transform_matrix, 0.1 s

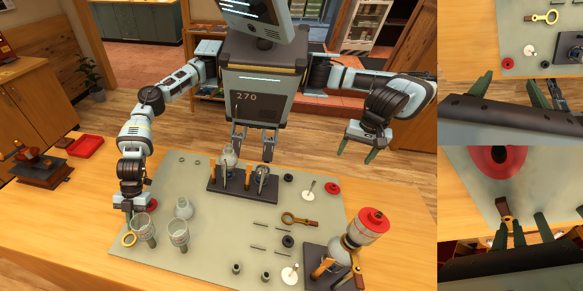R 742 -338 53, 51 7 -86, -15 99 -1, 13. L 421 352 240, 0 0 -100, -26 -96 0, 73. Base. Camera 1006 38 750, -71 -18 -68, -24 97 -1
right matrix: -0.850 -0.150 0.506 0.742 -0.133 0.989 0.070 -0.338 -0.510 -0.007 -0.860 0.053; gripper: 0.013
left matrix: 0.964 -0.264 0.000 0.421 -0.264 -0.964 -0.003 0.352 0.001 0.003 -1.000 0.240; gripper: 0.073
base: 0.000 0.000 0.000

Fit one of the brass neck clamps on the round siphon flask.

right matrix: -0.824 -0.295 0.484 0.720 -0.254 0.956 0.150 -0.331 -0.507 0.000 -0.862 0.075; gripper: 0.000
